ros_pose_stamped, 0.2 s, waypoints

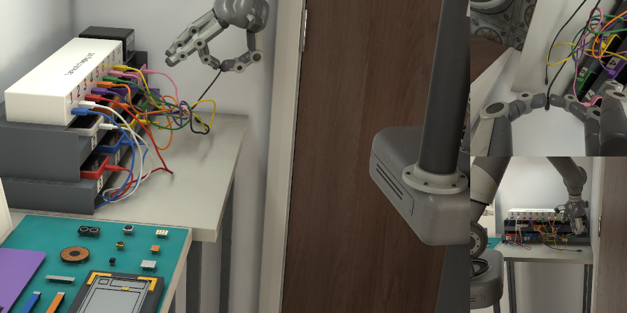R 520 378 985, 12 30 -94, -9 95 29, 2, tips 0 -15 158, 30 108 170, 0 11 161, -30 97 176. Base. Camera -944 608 1415, 90 -17 -39, -17 -99 4
pose: {position: {x: 0.5197, y: 0.3777, z: 0.9847}, orientation: {x: -0.037, y: 0.985, z: 0.152, w: 0.068}}
gripper: {position: 0.0020}
thumb: {thumb_x: 0.0000, thumb_y: -0.0148, thumb_z: 0.1584}
index: {index_x: 0.0303, index_y: 0.1078, index_z: 0.1704}
middle: {middle_x: 0.0000, middle_y: 0.0105, middle_z: 0.1612}
ring: {ring_x: -0.0303, ring_y: 0.0973, ring_z: 0.1756}
base: {forward: 0.0000, left: 0.0000, turn_left: 0.000}

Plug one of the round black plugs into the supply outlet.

pose: {position: {x: 0.5300, y: 0.4005, z: 1.0045}, orientation: {x: -0.199, y: 0.966, z: 0.152, w: 0.064}}
gripper: {position: 0.0000}
thumb: {thumb_x: 0.0000, thumb_y: 0.0001, thumb_z: 0.1491}
index: {index_x: 0.0303, index_y: 0.1084, index_z: 0.1701}
middle: {middle_x: 0.0000, middle_y: -0.0134, middle_z: 0.1448}
ring: {ring_x: -0.0303, ring_y: 0.0970, ring_z: 0.1757}
